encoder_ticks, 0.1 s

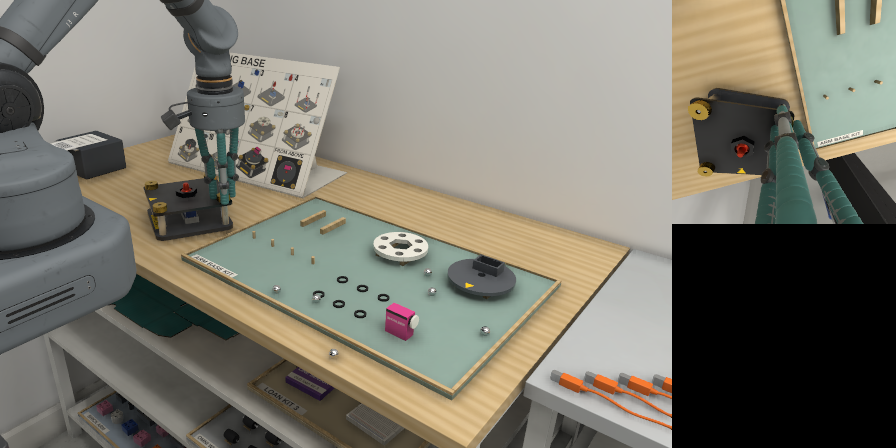R joints -73 67 42 97 -13 48 -33, 501 195 876, 0 0 -100, 46 -89 0, 24. Torso joints 754. Camera -171 -648 1319, 69 58 -43, 64 -77 1
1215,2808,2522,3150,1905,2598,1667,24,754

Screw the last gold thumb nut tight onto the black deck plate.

1196,2830,2529,3134,1902,2608,1973,19,754
